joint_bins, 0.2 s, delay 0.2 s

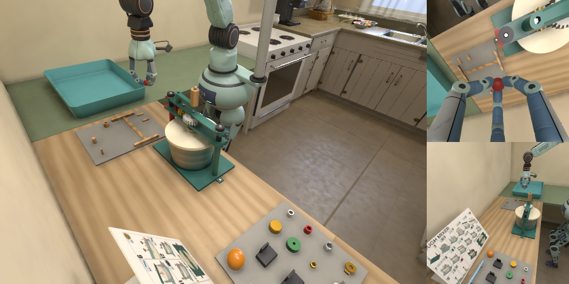R joints -13 20 96 -3 59 -24, 482 105 298, 0 -3 -100, 78 62 -2, 16, tips 0 -16 146, 14 8 146, -14 8 146. Torso joints 306. Base. Camera 828 817 661, -55 -53 -64, -74 67 7

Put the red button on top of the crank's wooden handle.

108 125 114 126 147 132 3 128 128 128 128 128 128 128 128 128 128 128 128 128
